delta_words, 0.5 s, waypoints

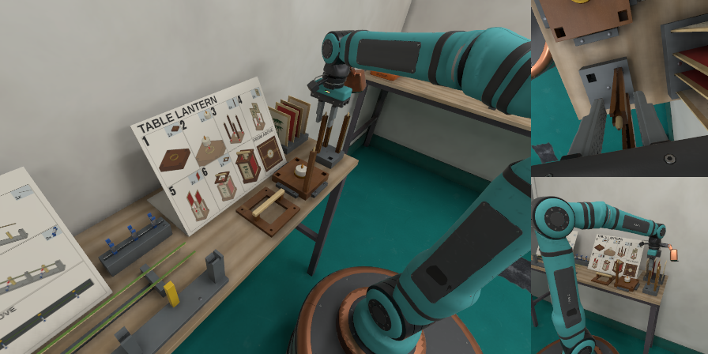R 217 439 792, 0 100 0, -76 0 65, 32. Base. Camera 1372, 4 66 75, 100 -6 0

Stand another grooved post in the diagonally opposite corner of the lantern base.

R left 1 up 10 close 32 B500500500
